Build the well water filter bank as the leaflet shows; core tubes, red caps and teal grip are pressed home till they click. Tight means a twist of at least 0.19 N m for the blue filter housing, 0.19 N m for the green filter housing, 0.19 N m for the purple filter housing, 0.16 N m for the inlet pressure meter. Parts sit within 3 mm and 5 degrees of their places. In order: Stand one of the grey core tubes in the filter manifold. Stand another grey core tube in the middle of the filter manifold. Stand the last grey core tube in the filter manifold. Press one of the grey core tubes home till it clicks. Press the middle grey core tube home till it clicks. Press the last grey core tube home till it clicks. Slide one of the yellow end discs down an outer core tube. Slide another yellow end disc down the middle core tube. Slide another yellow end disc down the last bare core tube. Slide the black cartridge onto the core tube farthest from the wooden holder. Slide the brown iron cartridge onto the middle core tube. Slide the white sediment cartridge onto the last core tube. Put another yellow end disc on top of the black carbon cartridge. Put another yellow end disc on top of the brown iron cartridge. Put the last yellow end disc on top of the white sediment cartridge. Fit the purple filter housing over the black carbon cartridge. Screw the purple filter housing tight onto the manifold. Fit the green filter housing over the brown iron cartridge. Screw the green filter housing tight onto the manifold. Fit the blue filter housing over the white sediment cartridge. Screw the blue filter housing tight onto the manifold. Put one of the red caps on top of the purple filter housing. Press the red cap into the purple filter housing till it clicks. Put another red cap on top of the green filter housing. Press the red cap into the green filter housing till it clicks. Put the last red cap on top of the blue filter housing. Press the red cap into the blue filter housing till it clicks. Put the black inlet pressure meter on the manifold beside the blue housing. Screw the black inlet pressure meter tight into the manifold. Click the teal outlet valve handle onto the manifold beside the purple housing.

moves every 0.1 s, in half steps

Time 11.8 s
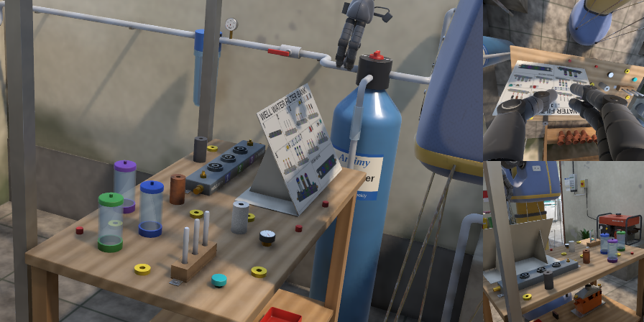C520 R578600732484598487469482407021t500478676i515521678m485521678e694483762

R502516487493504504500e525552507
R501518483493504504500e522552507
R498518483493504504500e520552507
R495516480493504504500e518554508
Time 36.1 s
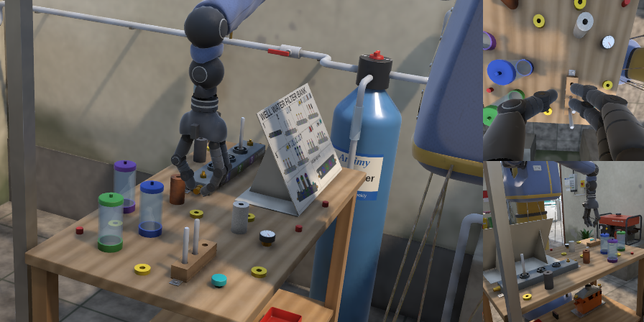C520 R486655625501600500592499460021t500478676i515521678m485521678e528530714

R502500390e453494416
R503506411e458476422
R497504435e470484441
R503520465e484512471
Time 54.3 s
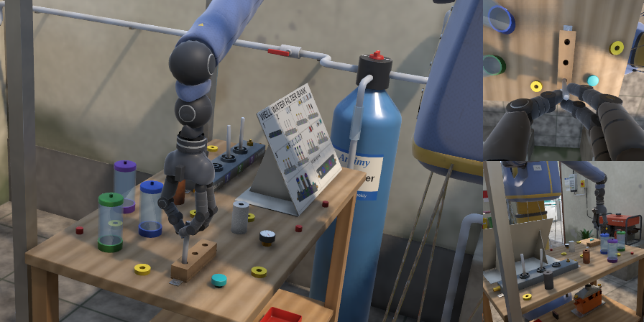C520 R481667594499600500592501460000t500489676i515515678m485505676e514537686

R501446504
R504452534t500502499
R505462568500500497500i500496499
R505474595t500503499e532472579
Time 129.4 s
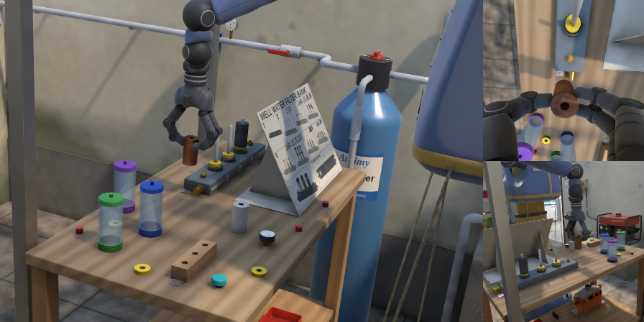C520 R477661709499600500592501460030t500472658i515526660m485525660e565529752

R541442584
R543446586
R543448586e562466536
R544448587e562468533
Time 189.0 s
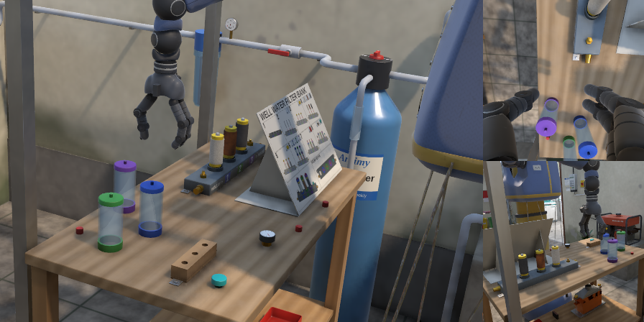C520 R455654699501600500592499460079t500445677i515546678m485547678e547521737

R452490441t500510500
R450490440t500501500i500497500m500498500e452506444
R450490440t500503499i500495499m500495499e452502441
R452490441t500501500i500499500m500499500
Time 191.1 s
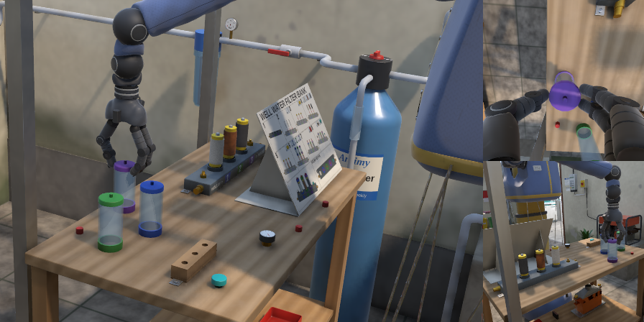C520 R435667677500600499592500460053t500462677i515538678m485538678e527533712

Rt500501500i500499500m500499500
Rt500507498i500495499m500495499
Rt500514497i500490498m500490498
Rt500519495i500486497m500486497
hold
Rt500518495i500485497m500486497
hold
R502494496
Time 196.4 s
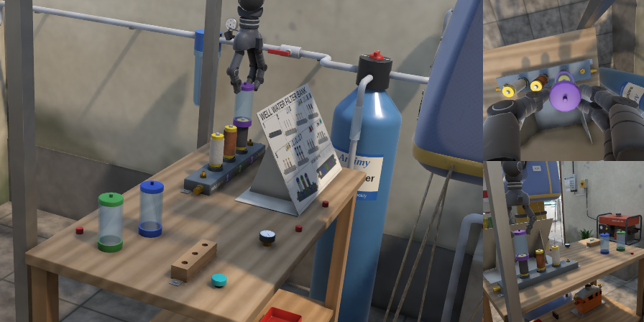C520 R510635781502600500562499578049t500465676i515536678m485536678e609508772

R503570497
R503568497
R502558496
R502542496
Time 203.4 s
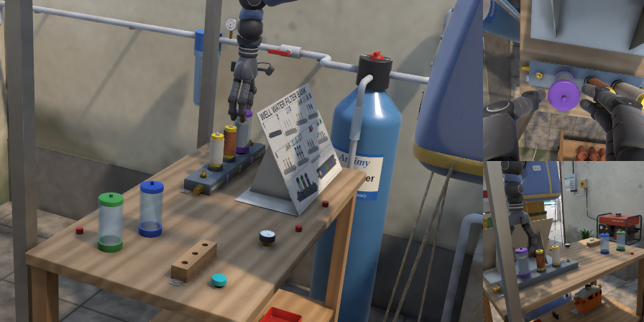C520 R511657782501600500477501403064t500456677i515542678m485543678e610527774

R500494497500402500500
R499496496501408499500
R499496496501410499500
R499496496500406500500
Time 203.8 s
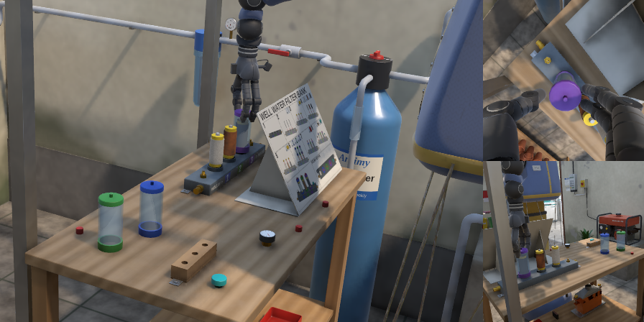C520 R511657782501600501537500407064t500456677i515542678m485543678e608524773

R499496496500402500500
R500496494500402500500
R500496494500400500500e479478492
R502496496501400499500
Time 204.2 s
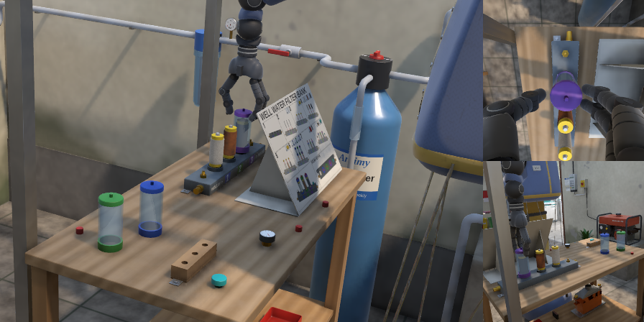C520 R510657782500600500593500463064t500456677i515542678m485543678e606519772

R502494496501400499500t500503500i500496500m500497500
R500494494500398500500t500505500i500495500m500495500
R500496494500402500500t500505500i500495500m500495500
R502498496500436500500t500505500i500499500m500495500
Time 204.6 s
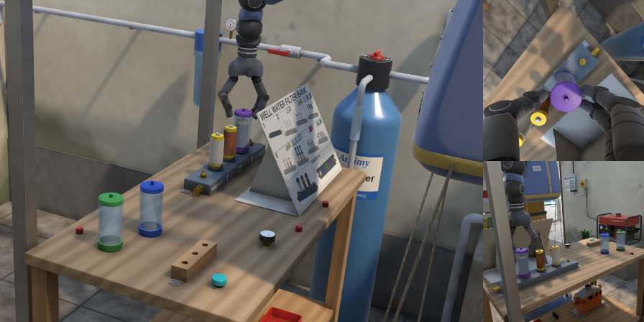C520 R510657781501600500593499535057t500460677i515540678m485540678e604514771

R501496499500474500500t500505500m500501500
Rt500505500m500501500
R500496497t500505500
R500496497500504500500t500503499i500497499m500496499
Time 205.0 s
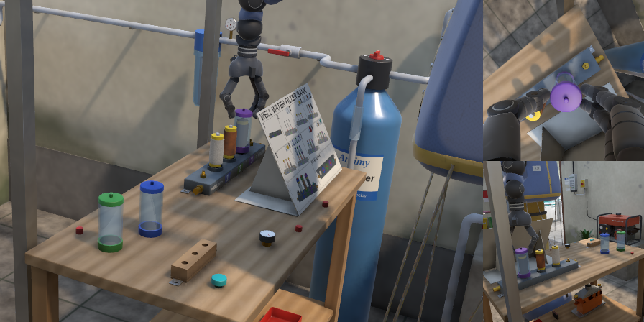C520 R510657781501600500589499546053t500465677i515540678m485540678e604514771

R500496497500522500500t500508497i500491498m500490498e504530504
R501496499500546500500t500515495i500486497m500485497
R501498499500572500500t500516496i500484497m500483497
R500496497501592501500t500517495
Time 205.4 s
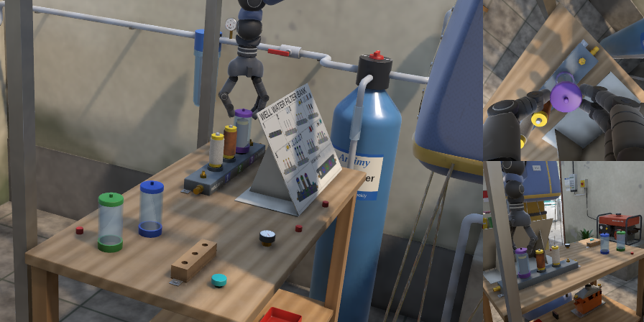C520 R510657781501600500599499516049t500466676i515538678m485538678e606519772

R500496497501600501500
R501496499500602500500e501528501
R502496496500600500500
R502496496501600501500
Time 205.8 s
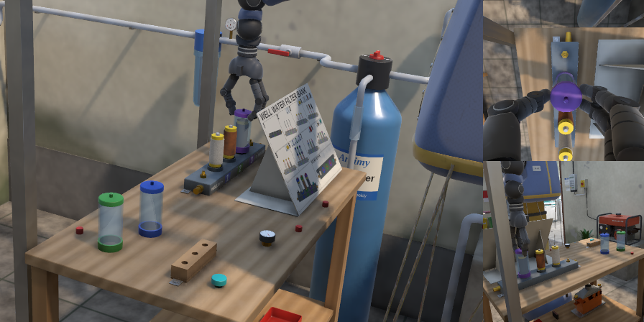C520 R511657782501600500589499454049t500467676i515538678m485538678e608524773

R502496496501596501500
R502496496500590500500e493510498
R500496494500590500500
R500496494501594501500
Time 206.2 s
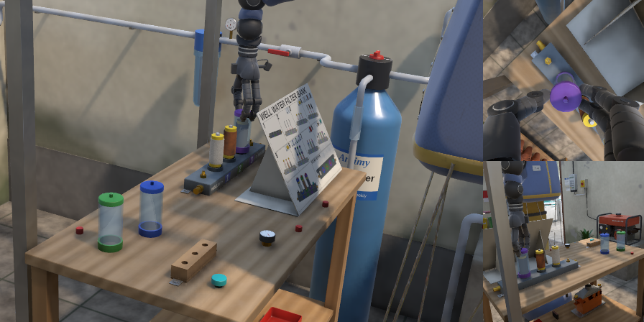C520 R511657782501600500531500405049t500466676i515537678m485538678e609527773

R500496494501598501500
R500498494501600501500e501520499
R500496494501600501500
R499496493500600500500
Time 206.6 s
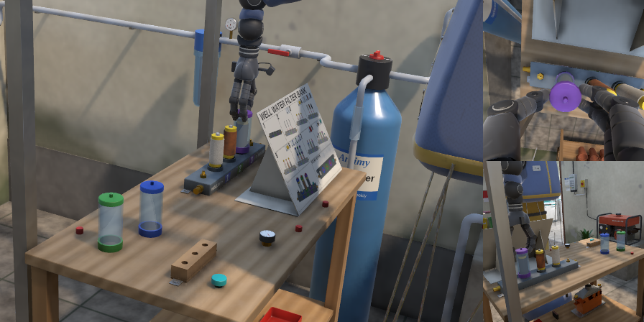C520 R512657782501600501468501405049t500466676i515536678m485537678e611531774

R499498493500600500500e500518497
R497498494501598501500
R497498494501598501500i500489497m500488497
R499498493501600501500
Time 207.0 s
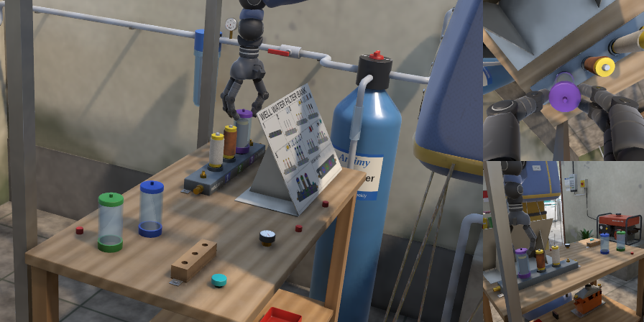C520 R512657782501600500409501459049t500465676i515536678m485536678e612535774

R497498494501600501500e499518499
R497498494500598500500
R497498494499598501500
R497498494500600503500
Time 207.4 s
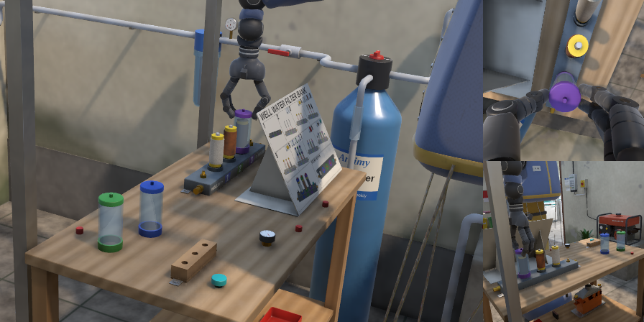C520 R512657781501600500405501530049t500465676i515536677m485536678e613538774

R497498494501600501500t500518495i500490498e496516498
R497498494501600501500t500509498i500495499m500494499
R497498494501600501500t500499500i500499500m500499500
R497498494500578500500t500498500i500501500m500501500
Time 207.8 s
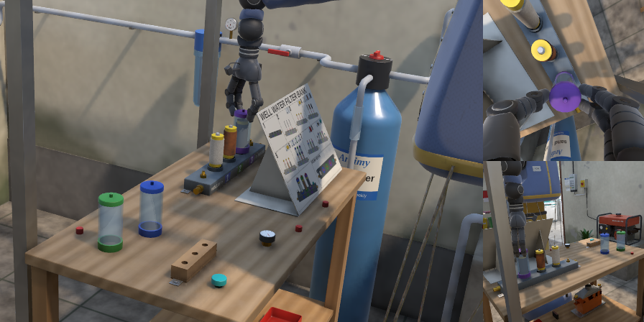C520 R512657781501600500450500587050t500464676i515537678m485537678e614542774

R499498496500538500500t500497500i500503500m500502500
Rt500497500i500504500m500504500
Rt500494500i500506500m500505500
Ri500504500m500505500
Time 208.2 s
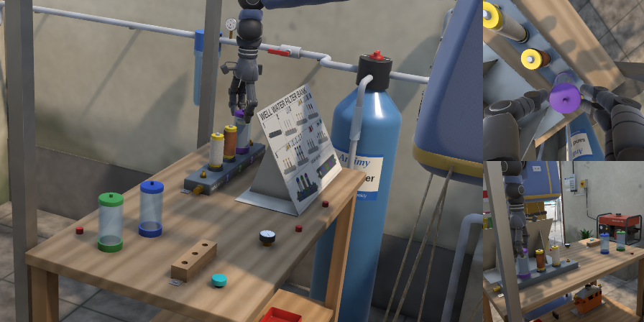C520 R511657781501600500465500594058t500460676i515540678m485541678e614543774

Rm500502500
R500496497500496500500
R500496497500476500500
R501496499500452500500e496492498
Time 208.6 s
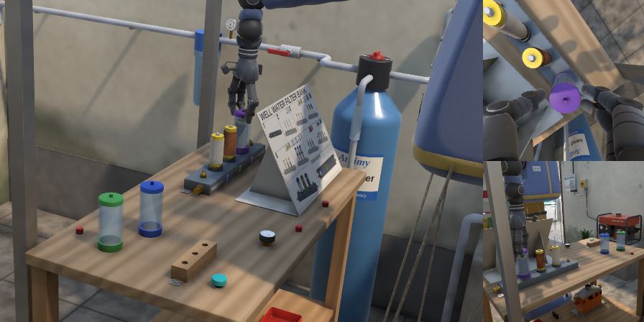C520 R511657781501600500459500591063t500457676i515542678m485543678e614543774

R504496499500426500500
R503496497500410500500
R503498497500402500500e489486499
R503496500500400500500
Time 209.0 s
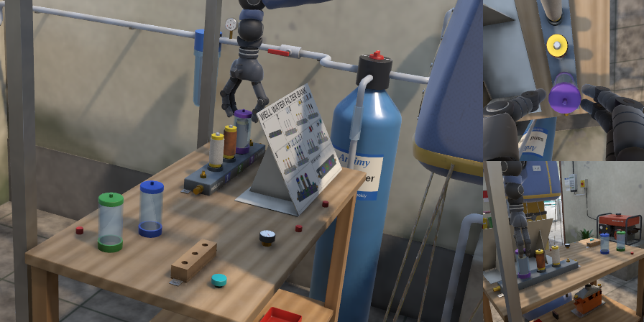C520 R512657781501600500419501558063t500457676i515542678m485543678e613539774

R501494501500398500500
R500494500500400500500
R500496500500400500500e485484498
R501496499500400500500
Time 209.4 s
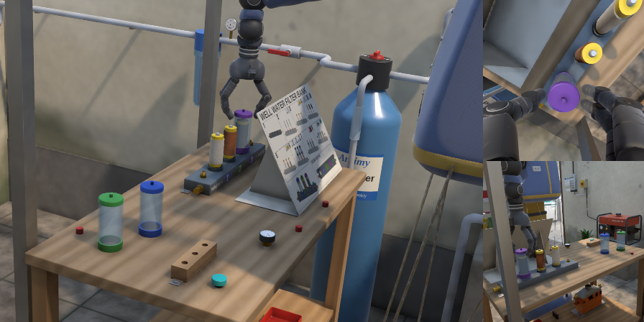C520 R512657782501600500402501478063t500457676i515542678m485543678e613536774

R499494499500400500500
R501498499501400499500
R500496500500400500500e486482497
R499496499500400500500
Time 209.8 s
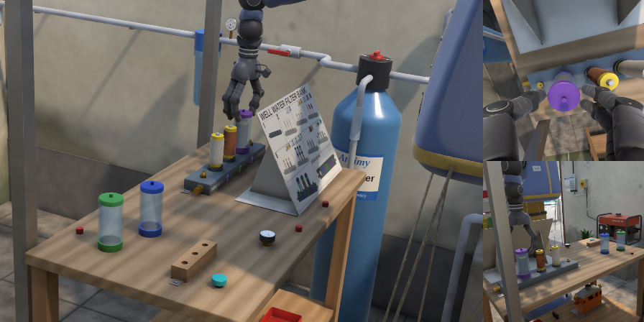C520 R512657782501600500443501418063t500457676i515542678m485543678e611532774

R499494499500400500500
R500496497501400499500
R499496499500400500500e483482496
R497496497500400500500
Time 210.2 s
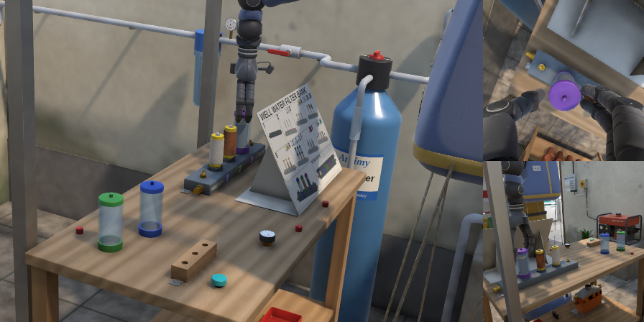C520 R511657782501600500504500400063t500457676i515542678m485543678e609528773

R499496496500400500500
R499496496500400500500
R500496494500400500500e485480495
R500496494500398500500
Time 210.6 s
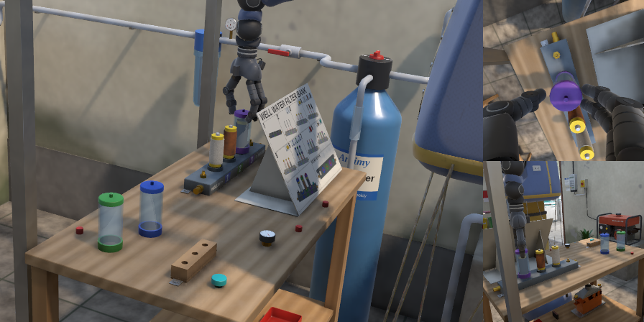C520 R510657782501600500577499436063t500457676i515542678m485543678e607523773

R500494494501400499500
R502496496500400500500
R500496494500400500500t500503500i500497500m500497500e483482494
R502496496500400500500t500504500i500495500m500495500
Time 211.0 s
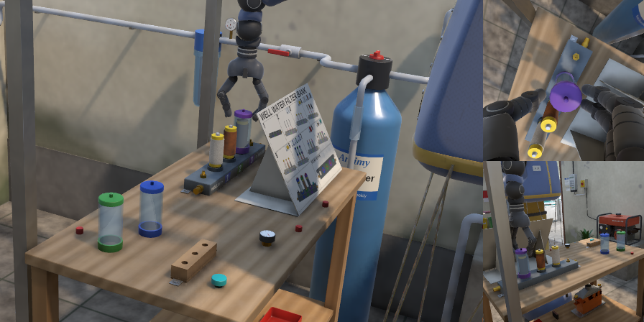C520 R510657781501600500600499496063t500457676i515542678m485543678e605518772

R500494494500404500500t500504500
R502496496500434500500t500504500i500501500m500495500
R502496496500472500500t500504500m500500501
Rt500504500m500501500
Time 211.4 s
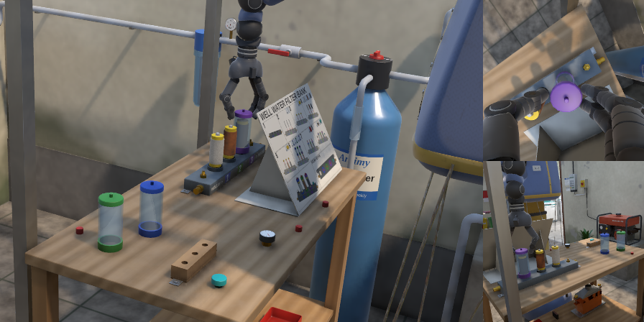C520 R510657781501600500586499551056t500462676i515541678m485540678e604515771

Rt500504500m500500499
Rt500504500m500500499
Rt500504500
R501496499500502500500t500501500i500499500m500498500
R501496499500520500500t500507498i500493499m500493499e503524503
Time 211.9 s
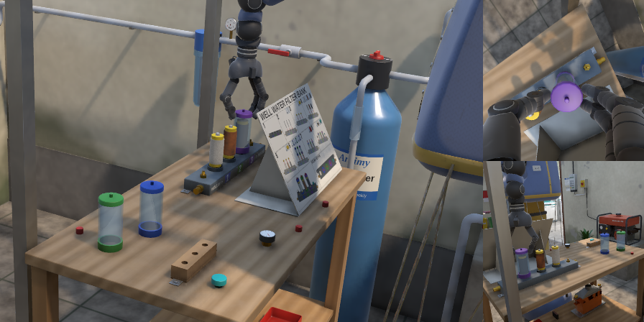C520 R510657781501600500586499551053t500466676i515542678m485541678e604515771

R501496499500544500500t500514496i500488498m500487498
R501498499501568501500t500517495i500487498m500485497
R501498499501588501500
R501496499500598500500t500518495i500487498m500485497
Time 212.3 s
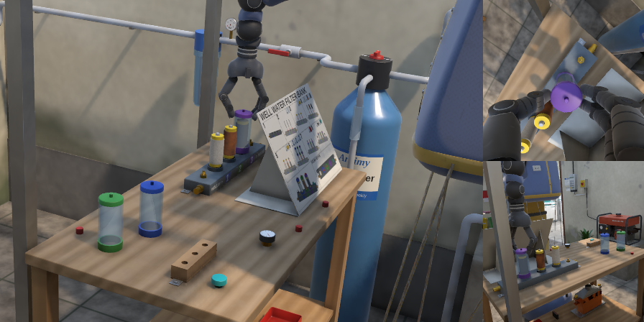C520 R510657781500600501599499516049t500467676i515539677m485539678e607521772

R501496499500602500500
R503498497500598500500i500488498
R502496496500592500500e497520500
R502496496500590500500e493510498
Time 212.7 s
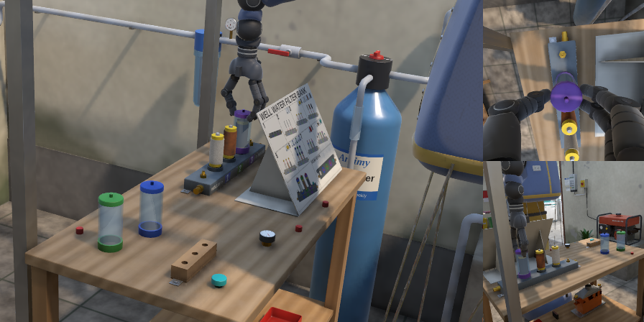C520 R511657782501600500584499446049t500467676i515538678m485538678e608526773

R503498494501594501500
R503498494501598501500e501520501
R503496494500600500500
R502498493500600500500
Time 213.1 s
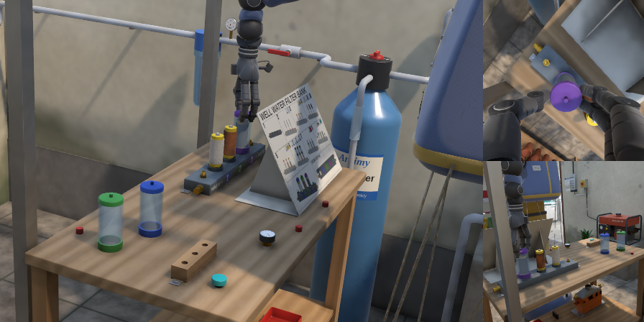C520 R511657783501600501520500402049t500467676i515538678m485538678e610529774

R502498493500600500500
R500498492500602503500e501522501
R500498492500602503500
R499498493500600500500
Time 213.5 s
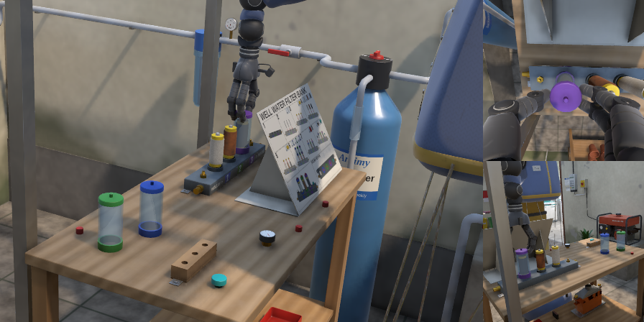C520 R512657782501600500456501410049t500466676i515537678m485538678e612533774

R498498491500600500500
R498498491501600501500e499520499
R498498491500600503500e497516500
R496498493499600501500
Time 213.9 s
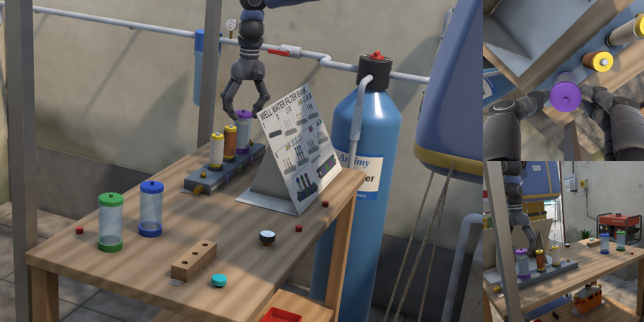C520 R512658782501600500404501472049t500466676i515537677m485538678e613536774

R496498493500600500500
R496498493501600501500m500488498
R495498494501600501500e500520497
R495498494501600501500e497516497
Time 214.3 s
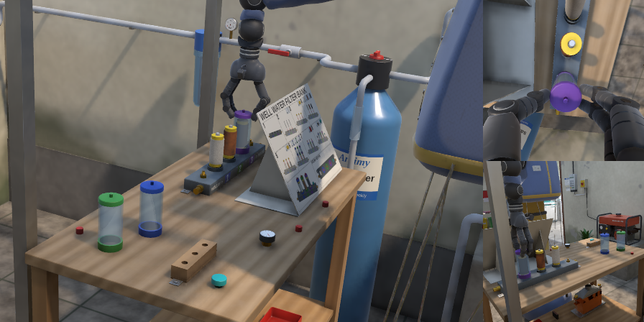C520 R512658781501600500410501544049t500466676i515537677m485538678e614541774

R495498494501602501500t500510497i500494499m500493499e497518497
R495498494501602501500t500501500i500499500m500499500e497518497
R494498497500586503500t500498500i500501500m500501500e496512498
R496498496501546501500t500498500i500503500m500503500
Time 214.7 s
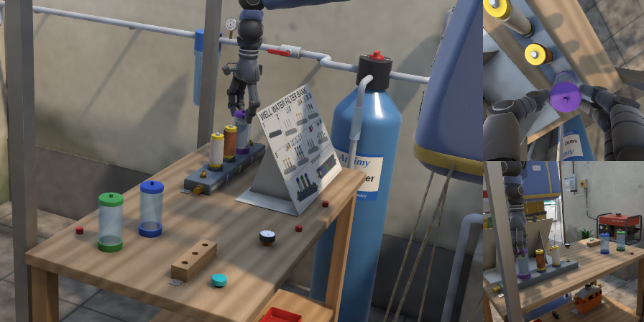C520 R512658781501600500461500592051t500464677i515537678m485538678e614543774

R499498496500514500500t500497500i500504500m500504500
Rt500493500i500506500m500506500
Rt500493500i500503500m500505500
Rm500501500
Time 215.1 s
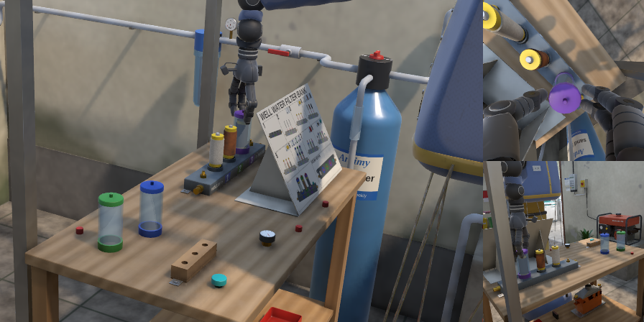C520 R511658781501600500467500594060t500460677i515542678m485543678e614543774

R502494496501490501500
R502496496501468501500
R501496499500444500500
R503496500500420500500
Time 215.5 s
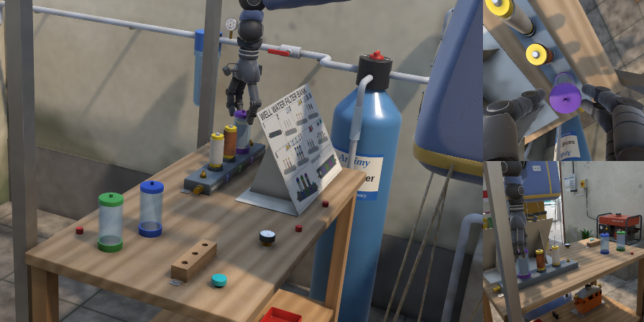C520 R511658781501600500446500584064t500456677i515542678m485543678e614542774

R503496500500406500500
R504496499500400500500e492488500
R503496500500400500500
R501496499501402499500
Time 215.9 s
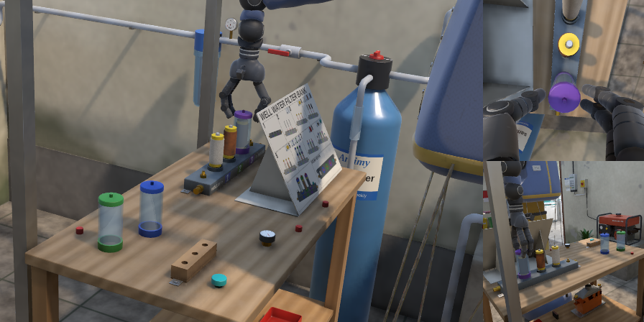C520 R512658781500600500404500529064t500456677i515542678m485543678e614540774

R501498499501400499500e485486498
R500496500500400500500
R500494500499400499500
R500496500500400500500
